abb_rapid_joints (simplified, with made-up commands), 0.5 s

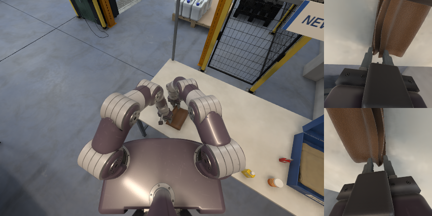R joints -15 80 24 43 -16 44 -127, 500 -116 846, -11 -22 -97, 42 87 -25, 32. L joints -29 60 47 57 45 20 -41, 378 -45 847, -10 -22 -97, -43 -87 25, 32. Torso joints 893. Base. Head 0 62. Camera 8 0 1749, 47 0 -88, 0 -100 0
T_ROB_R: MoveAbsJ [-14.8,80.2,23.7,42.9,-15.6,43.9,-127.3], v10, fine, tool0;
T_ROB_R: g_MoveTo 31.8;
T_ROB_L: MoveAbsJ [-28.5,59.8,47.3,57.3,45.4,20.2,-41.1], v10, fine, tool0;
T_ROB_L: g_MoveTo 31.8;
Set_torso [892.7];
Set_base [0.0,0.0,0.0];
Set_head [-0.1,62.1];

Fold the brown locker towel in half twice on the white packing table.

T_ROB_R: MoveAbsJ [-14.2,73.3,26.5,48.1,-15.0,41.9,-128.2], v60, fine, tool0;
T_ROB_R: g_MoveTo 37.8;
T_ROB_L: MoveAbsJ [-29.2,54.6,46.8,62.7,42.7,19.5,-37.9], v60, fine, tool0;
T_ROB_L: g_MoveTo 37.8;
Set_base [0.1,0.1,0.0];
